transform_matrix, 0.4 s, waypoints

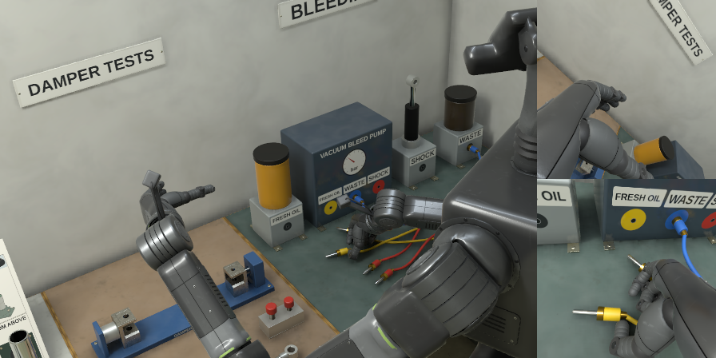R 488 -264 -1, 25 31 -92, 60 -79 -11, 21, tips 17 22 106, 17 72 108, 7 43 74, -10 40 66, -21 39 60. L 588 141 387, 14 -97 -17, -96 -18 21, 96, tips 15 12 123, 21 -106 124, 4 -106 125, -13 -107 122, -28 -104 102. Base. Camera -274 889 1124, 55 -63 -54, -79 -61 -8
right matrix: 0.760 0.599 0.251 0.488 0.522 -0.793 0.313 -0.264 0.387 -0.107 -0.916 -0.001; gripper: 0.021; thumb: 0.017 0.022 0.106; index: 0.017 0.072 0.108; middle: 0.007 0.043 0.074; ring: -0.010 0.040 0.066; little: -0.021 0.039 0.060
left matrix: 0.234 -0.962 0.141 0.588 -0.137 -0.176 -0.975 0.141 0.963 0.209 -0.173 0.387; gripper: 0.096; thumb: 0.015 0.012 0.123; index: 0.021 -0.106 0.124; middle: 0.004 -0.106 0.125; ring: -0.013 -0.107 0.122; little: -0.028 -0.104 0.102
base: 0.000 0.000 0.000

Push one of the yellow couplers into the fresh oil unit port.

right matrix: 0.760 0.599 0.250 0.488 0.521 -0.793 0.315 -0.264 0.387 -0.109 -0.915 -0.002; thumb: 0.017 0.021 0.106; index: 0.016 0.072 0.108; little: -0.021 0.039 0.059
left matrix: 0.233 -0.962 0.141 0.589 -0.138 -0.176 -0.975 0.141 0.963 0.208 -0.174 0.387
